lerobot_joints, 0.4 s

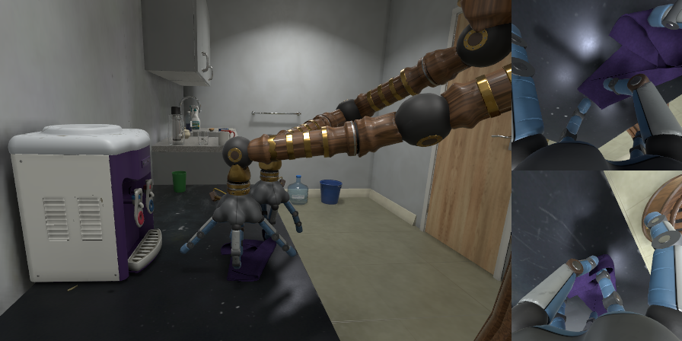R joints 63 65 -106 95 63 -78 -64, 638 -367 789, 0 0 -100, -21 98 0, 0, tips 0 -9 181, 115 0 177, -1 8 183, -116 0 177. L joints -51 61 67 38 -55 -80 99, 741 -196 798, 0 0 -100, -12 -99 0, 42, tips 0 31 179, 145 0 159, 0 -31 179, -145 0 159. Torso joints 399. Camera 774 538 1197, -10 -97 -21, -100 10 2
{"right_j1.pos": 63.5, "right_j2.pos": 65.0, "right_j3.pos": -105.6, "right_j4.pos": 95.4, "right_j5.pos": 62.6, "right_j6.pos": -78.2, "right_j7.pos": -63.7, "right_grip.pos": 0, "right_thumb_x.pos": 0.0, "right_thumb_y.pos": -8.8, "right_thumb_z.pos": 181.3, "right_index_x.pos": 115.2, "right_index_y.pos": 0.0, "right_index_z.pos": 177.0, "right_middle_x.pos": -1.0, "right_middle_y.pos": 7.6, "right_middle_z.pos": 182.8, "right_ring_x.pos": -115.8, "right_ring_y.pos": 0.0, "right_ring_z.pos": 176.8, "left_j1.pos": -51.4, "left_j2.pos": 61.4, "left_j3.pos": 67.3, "left_j4.pos": 38.2, "left_j5.pos": -55.1, "left_j6.pos": -80.3, "left_j7.pos": 99.1, "left_grip.pos": 22, "left_thumb_x.pos": 0.0, "left_thumb_y.pos": 31.2, "left_thumb_z.pos": 179.3, "left_index_x.pos": 144.8, "left_index_y.pos": 0.0, "left_index_z.pos": 158.8, "left_middle_x.pos": 0.0, "left_middle_y.pos": -30.5, "left_middle_z.pos": 178.9, "left_ring_x.pos": -144.8, "left_ring_y.pos": 0.0, "left_ring_z.pos": 158.7, "t1.pos": 399.1}

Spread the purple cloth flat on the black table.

{"right_j1.pos": 63.5, "right_j2.pos": 65.2, "right_j3.pos": -105.3, "right_j4.pos": 95.8, "right_j5.pos": 62.7, "right_j6.pos": -78.6, "right_j7.pos": -63.6, "right_grip.pos": 0, "right_thumb_x.pos": 0.0, "right_thumb_y.pos": 22.7, "right_thumb_z.pos": 159.8, "right_index_x.pos": 115.2, "right_index_y.pos": 0.0, "right_index_z.pos": 177.0, "right_middle_x.pos": -0.3, "right_middle_y.pos": -38.0, "right_middle_z.pos": 149.8, "right_ring_x.pos": -116.4, "right_ring_y.pos": 0.0, "right_ring_z.pos": 176.6, "left_j1.pos": -51.8, "left_j2.pos": 61.5, "left_j3.pos": 67.4, "left_j4.pos": 39.0, "left_j5.pos": -55.2, "left_j6.pos": -80.8, "left_j7.pos": 98.8, "left_grip.pos": 21, "left_thumb_x.pos": 0.0, "left_thumb_y.pos": 31.1, "left_thumb_z.pos": 179.3, "left_index_x.pos": 146.6, "left_index_y.pos": 0.0, "left_index_z.pos": 157.7, "left_middle_x.pos": 0.0, "left_middle_y.pos": -30.4, "left_middle_z.pos": 179.0, "left_ring_x.pos": -146.6, "left_ring_y.pos": 0.0, "left_ring_z.pos": 157.6, "t1.pos": 393.2}
